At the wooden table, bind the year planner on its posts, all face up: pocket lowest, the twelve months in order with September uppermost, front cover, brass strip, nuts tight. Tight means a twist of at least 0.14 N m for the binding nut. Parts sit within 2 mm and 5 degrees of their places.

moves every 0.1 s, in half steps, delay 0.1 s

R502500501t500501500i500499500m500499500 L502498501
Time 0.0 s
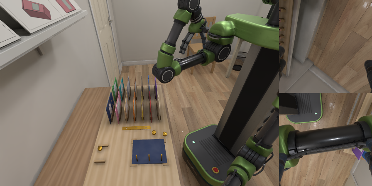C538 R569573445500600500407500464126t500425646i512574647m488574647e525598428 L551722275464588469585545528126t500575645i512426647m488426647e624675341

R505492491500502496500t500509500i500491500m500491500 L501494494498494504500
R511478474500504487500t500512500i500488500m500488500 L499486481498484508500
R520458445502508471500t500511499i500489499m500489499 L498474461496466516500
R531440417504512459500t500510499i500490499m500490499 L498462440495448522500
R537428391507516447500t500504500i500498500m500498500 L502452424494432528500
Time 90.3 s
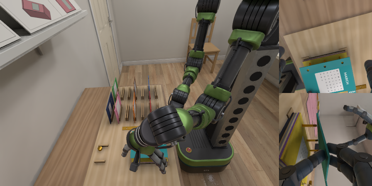C538 R514638351449498414509400496000t500493644i512508646m488508646e585614474 L493618312500600502406500534126t500575645i512426647m488426647e564603358

R502506501506500501500
R502502501507500499500
hold
R502498501
hold
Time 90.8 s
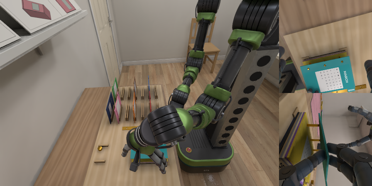C538 R514640351449502414509401492000t500493644i512508646m488507646e585613473 L493618313500600502406500534126t500575645i512426647m488426647e564603358

hold
R502500501503500499500t500509496i500492497m500492496
R502500501506498497500t500499500i500499500m500499500
R500502500514496491500t500499500i500501500m500502500
R497504496519494485500t500498500i500503500m500503500
R496508495526494480500t500497500i500504500m500504500
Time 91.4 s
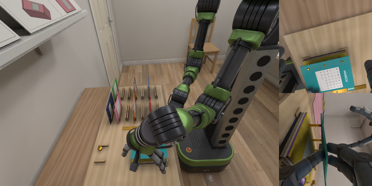C538 R514640351450506414507401489000t500491645i512509647m488508646e585613473 L493618313500600502406500534126t500575645i512426647m488426647e564603358

R497510496530492477500
R501508503527492478500t500498499i500502499
R504506509524494481500i500500499
R512504524515496488500m500501500
R519502537510498494500
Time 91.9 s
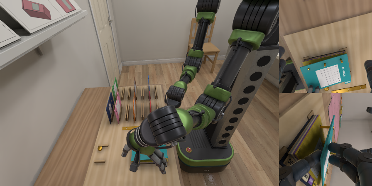C538 R514643350457529415494405471007t500488644i512513646m488512646e581610468 L493618312500600502406500534126t500575645i512426647m488426647e564603358

R523502546506498497500
R525502547
R522502543504500497500
R520502535t500499501i500501501
R513500523t500498501m500501500
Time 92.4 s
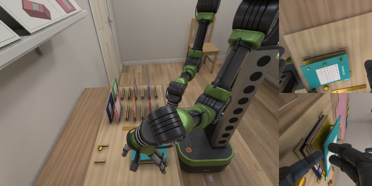C538 R518644360459536416490407465008t500488644i512512646m488512646e584614475 L493618313500600502406500534126t500575645i512426647m488426647e564603358

R507500513t500498501
hold
hold
hold
R502482501
R501466498502500501500
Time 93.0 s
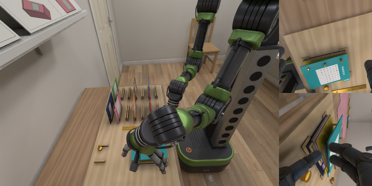C538 R519644361459536416490407465011t500486645i512514647m488513646e585614476 L493618312500600502406500534126t500575645i512426647m488426647e564603358

R497452480507498495500
R492450460516496491500
R486464432525494484500
R482480414533492481500
R481490408535492478500
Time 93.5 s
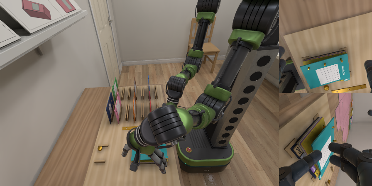C538 R518637356462544419487410458011t500486645i512514647m488513646e580609467 L493618313500600502406500534126t500575645i512426647m488426647e564603358

R481494415534494479500
R487496434527496483500
R492500455520496488500
R497508476
R500514491
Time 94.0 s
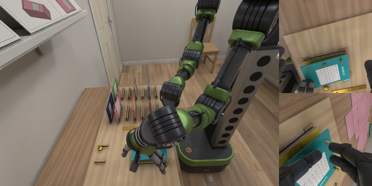C538 R514637338473566430477425438011t500486645i512514647m488513646e567584442 L493618312500600502406500534126t500575645i512426647m488426647e564603358

R502516501
R503514504
R503510504500500500500
R504508505
R505506507
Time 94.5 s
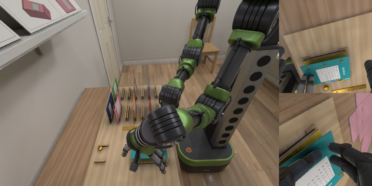C538 R514640338474567430477426437011t500486645i512514647m488513646e567583441 L493618313500600502406500534126t500575645i512426647m488426647e564603358

Rt500499501
Rt500498501
R503498504
hold
hold
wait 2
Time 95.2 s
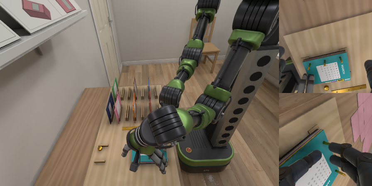C538 R514641338474567430477426437011t500485646i512514647m488513646e567584442 L493618312500600502406500534126t500575645i512426647m488426647e564603358

R502484508503494504500
R503466515505486507500
R505440525509474514500
R505422537511462517500
R499410549515452524500
R491410561518448525500
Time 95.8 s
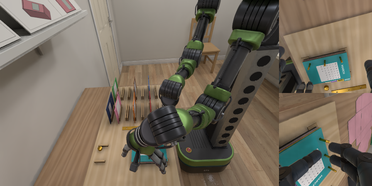C538 R515631342480569430494428431011t500485646i512514647m488513646e568588445 L493618312500600502406500534126t500575645i512426647m488426647e564603358

R476420571519444528500
R461434581519444528500
R444454593519442528500
R430470603519442528500
R417484610519442528500
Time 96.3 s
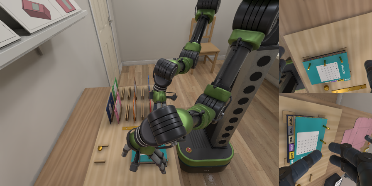C538 R509618356493575434532439428011t500485646i512514647m488513646e565591450 L493618312500600502406500534126t500575645i512426647m488426647e564603358

R410494615521444529500
R406498618521444529500
R406500618521444529500
R406500618519442528500
R406502618519442528500
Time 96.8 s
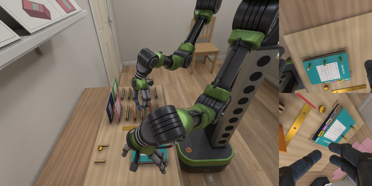C538 R488617383503584446574462445011t500485646i512514647m488513646e556595462 L493618312500600502406500534126t500575645i512426647m488426647e564603358

R405500619518442530500
R406500618518444530500
R408500614518444530500
R413502608517448527500
R426508592515456524500
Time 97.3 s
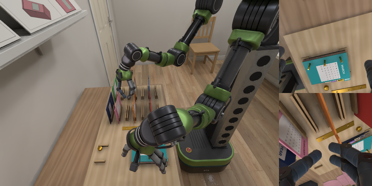C538 R470617405505590458595482474011t500485646i512514647m488513646e550595470 L493618312500600502406500534126t500575645i512426647m488426647e564603358

R443514574512466520500
R460524554509476514500
R473532538506482510500
R486542522
R493548512
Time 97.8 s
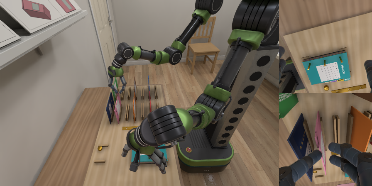C538 R458621420503594467600496498011t500485646i512514647m488513646e546595477 L493618312500600502406500534126t500575645i512426647m488426647e564603358

R499548506
R503542504
R504528502
hold
hold
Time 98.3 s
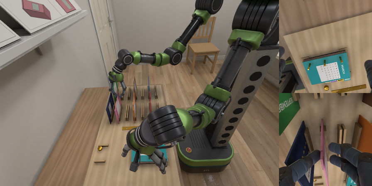C538 R457631421503595467600497500011t500485646i512514647m488513646e548597479 L493618312500600502406500534126t500575645i512426647m488426647e564603358

hold
hold
Rt500504500i500496500m500497500
R501498503t500505500i500495500m500496500
Rt500505500i500495500m500496500
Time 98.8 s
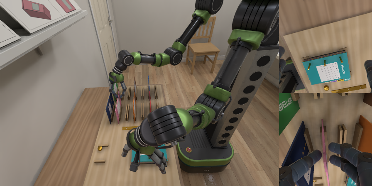C538 R457631421503594467600497500010t500486646i512513647m488513646e548598479 L493618312500600502406500534126t500575645i512426647m488426647e564603358

Rt500505500i500495500m500496500
Rt500505500i500495500m500496500
Rt500501500i500499500m500496501
Rt500505498i500496498m500498499
Rt500512494i500490495m500492496
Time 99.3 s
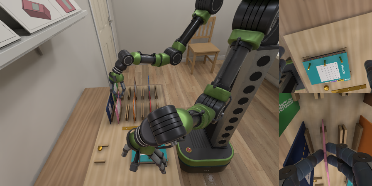C538 R456631421503594467600497500000t500491646i512508648m488508647e548597479 L493618312500600502406500534126t500575645i512426647m488426647e564603358

Rt500520489i500484492m500487492
Rt500521488i500483492m500485492
R504498502500498500500
R502498501500496491500i500483492m500485493
R499494502499494484500t500519490
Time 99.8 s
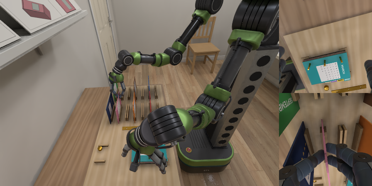C538 R457631421504595468600496501000t500493645i512507647m488508646e547597478 L493618312500600502406500534126t500575645i512426647m488426647e564603358

R499478502499494484500
R499456502
R501428503498502495500
R503404504496506495500
R503374504492508494500
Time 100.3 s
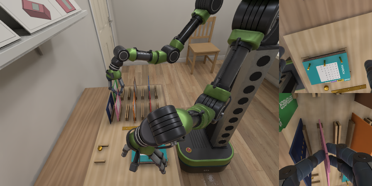C538 R456621421512594467599488502000t500493645i512507646m488508646e542592477 L493618312500600502406500534126t500575645i512426647m488426647e564603358

R503352504489512490500
R504338502486514488500
R508338498483516484500
R530362477477524479500
R555392457469532472500
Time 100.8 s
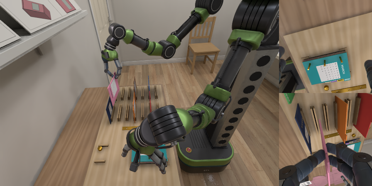C538 R457593420515589457598481494000t500493645i512507646m488508646e535584476 L493618312500600502406500534126t500575645i512426647m488426647e564603358

R577434436465538468500
R589466425461540466500
R594488421461542463500
R598498418461542463500
R598500418461542463500
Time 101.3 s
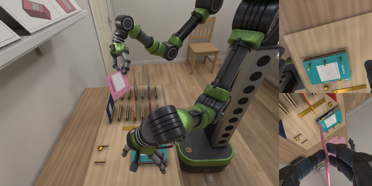C538 R473581405518571431586455476000t500493645i512507646m488508646e538585473 L493618312500600502406500534126t500575645i512426647m488426647e564603358

R599502416461540463500
R599502416461542463500
R599502416461542463500m500484492
R599504416460542465500
R599506416458542464500
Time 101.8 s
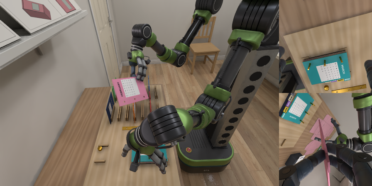C538 R493581386508544411562427469000t500493645i512507647m488508646e552597471 L493618312500600502406500534126t500575645i512426647m488426647e564603358

R596514417458542464500
R590526416460542465500
R581552416461542463500
R567578416460540465500
R547610423465536468500
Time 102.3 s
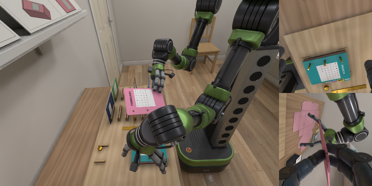C538 R513589365484515402528406481000t500493645i512507647m488508646e574610473 L493618312500600502406500534126t500575645i512426647m488426647e564603358

R524634433469532472500
R507652445475528478500
R495656454478524482500
R491648466484518487500
R491630475487512491500
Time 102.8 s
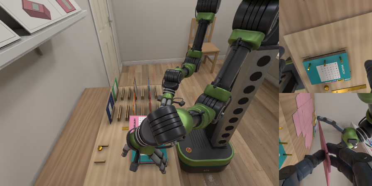C538 R515615354467502406511401494000t500493645i512507647m488508646e582614476 L493618312500600502406500534126t500575645i512426647m488426647e564603358

R495602488494508494500
R497574496
R499542502
R501520503500500500500
hold
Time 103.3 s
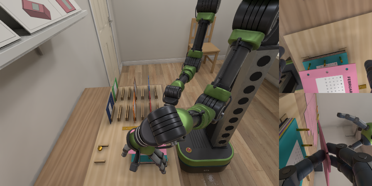C538 R514633351463499407507400498000t500493645i512507647m488508646e583614475 L493618312500600502406500534126t500575645i512426647m488426647e564603358

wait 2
Rt500518491
R502500501500498500500
R503504504499496497500
R503510504499492497500
R503514504500492496500
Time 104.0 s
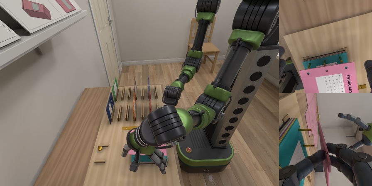C538 R514634351464499407507400498000t500493645i512507647m488508646e583613475 L493618312500600502406500534126t500575645i512426647m488426647e564603358

R503516504
R503516504501496498500
R504514502
R502514501
R502512501502500501500
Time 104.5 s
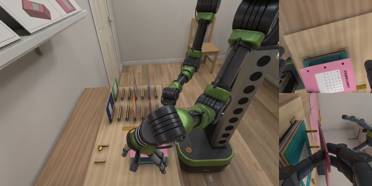C538 R514638351467500405505400498000t500493645i512507647m488508646e582613475 L493618312500600502406500534126t500575645i512426647m488426647e564603358

R502508501507500499500
R502502501512500499500
R502498501512500499500
R502498501509500500500
hold
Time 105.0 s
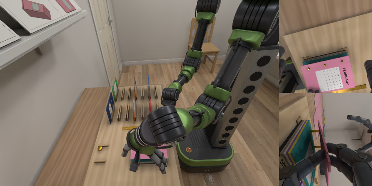C538 R514640351467505406504400493000t500493645i512507647m488508646e581613474 L493618312500600502406500534126t500575645i512426647m488426647e564603358

R502498501
hold
hold
R502500501504500500500t500509496i500491496m500491496
R502500501508500498500t500499500i500499500m500499500
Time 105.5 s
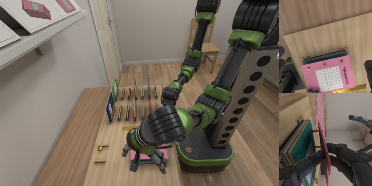C538 R514640351468508406504401491000t500493645i512507647m488508646e581612474 L493618312500600502406500534126t500575645i512426647m488426647e564603358

R503502499516500495500t500499500i500501500m500502500
R501504498523500492500t500498500i500503500m500503500
R499504497528500490500t500497500i500504500m500504500
R502506501528502490500t500495500i500505500m500504500
R507506517523502492500
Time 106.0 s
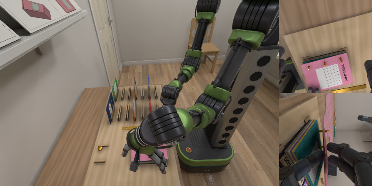C538 R514642351468522408499403477005t500489645i512511647m488511646e579611471 L493618312500600502406500534126t500575645i512426647m488426647e564603358

R512504533514500494500
R516502547508500498500t500499500
R519500551505500498500i500500499
R517502545
R514502537503500499500
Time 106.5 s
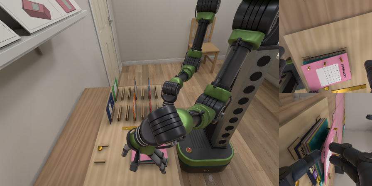C538 R516643358469532411496406468011t500485645i512514647m488513646e581612473 L493618313500600502406500534126t500575645i512426647m488426647e564603358

R510502523
R507498513
hold
hold
hold
R502482508504494505500
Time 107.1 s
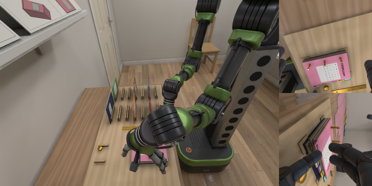C538 R518643362469533411495406467011t500485645i512514646m488513646e583614477 L493618312500600502406500534126t500575645i512426647m488426647e564603358

R504464514509486509500
R505436525514476516500
R505414537518468521500
R504402552523460526500
R501400566525454529500
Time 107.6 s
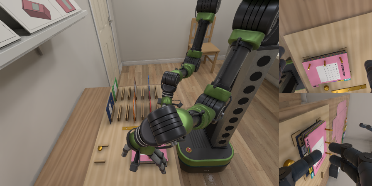C538 R518633366478538410510409459011t500485645i512514646m488513646e582614478 L493618312500600502406500534126t500575645i512426647m488426647e564603358

R499412583529450531500
R494428601530450534500
R487450618531450532500
R483470634529450531500
R480484645529448531500
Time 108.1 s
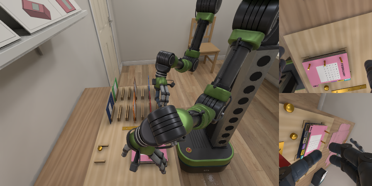C538 R517617385499554416545425452011t500485645i512514646m488513646e578614480 L493618312500600502406500534126t500575645i512426647m488426647e564603358

R478494653531448532500
R476498657530448534500
R476500657530450534500
R476500657530450534500
R476500657531450532500
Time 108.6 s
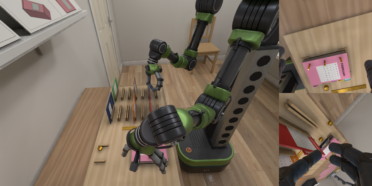C538 R512616418513572431577449461011t500485645i512514646m488513646e578616489 L493618312500600502406500534126t500575645i512426647m488426647e564603358

R476500657531448532500
R476500657531450532500
R479502652531450532500
R479504643527454530500
R482510619523462526500
